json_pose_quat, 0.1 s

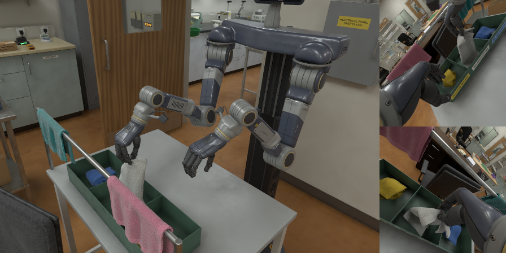R 639 -113 219, -1 0 -100, 100 0 -1, 3, tips 12 35 125, 23 53 126, 3 54 126, -13 48 122, -27 49 109. L 517 106 243, 8 -4 -100, -90 42 -9, 43, tips 15 -18 124, 21 -76 125, 4 -76 125, -13 -76 122, -27 -78 109. Base. Camera 1069 623 794, -62 -63 -46, -73 68 4
{"right": {"position": [0.639, -0.113, 0.219], "rotation": [0.001, -0.705, -0.709, 0.003], "gripper": 0.003, "thumb": [0.012, 0.035, 0.125], "index": [0.023, 0.053, 0.126], "middle": [0.003, 0.054, 0.126], "ring": [-0.013, 0.048, 0.122], "little": [-0.027, 0.049, 0.109]}, "left": {"position": [0.517, 0.106, 0.243], "rotation": [0.024, -0.538, 0.842, -0.037], "gripper": 0.043, "thumb": [0.015, -0.018, 0.124], "index": [0.021, -0.076, 0.125], "middle": [0.004, -0.076, 0.125], "ring": [-0.013, -0.076, 0.122], "little": [-0.027, -0.078, 0.109]}, "base": [0.000, 0.000, 0.000]}

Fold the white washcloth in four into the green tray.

{"right": {"position": [0.652, -0.114, 0.208], "rotation": [0.000, -0.706, -0.708, 0.001], "gripper": 0.000, "thumb": [0.017, 0.061, 0.115], "index": [0.020, 0.040, 0.121], "middle": [0.004, 0.046, 0.122], "ring": [-0.013, 0.048, 0.121], "little": [-0.028, 0.049, 0.109]}, "left": {"ring": [-0.013, -0.076, 0.121], "little": [-0.028, -0.078, 0.109]}}
